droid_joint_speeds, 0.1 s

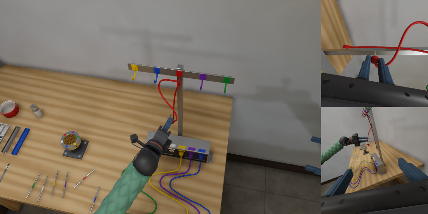R joints 44 41 -24 131 -99 50 2, 657 -74 1092, 39 91 -13, 92 -40 -4, 110. L joints 43 75 -30 119 58 -31 -81, 798 425 1068, 91 -38 -19, 5 -36 93, 19. Torso joints 508. Camera 207 385 2044, 56 6 -82, 3 -100 -6

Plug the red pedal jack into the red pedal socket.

[0.00, 0.00, 0.00, 0.00, 0.00, 0.00, 0.00, 0.00, 0.53, 0.07, -0.04, 0.00, 0.54, -0.62, -0.82, 1.00, 0.001]
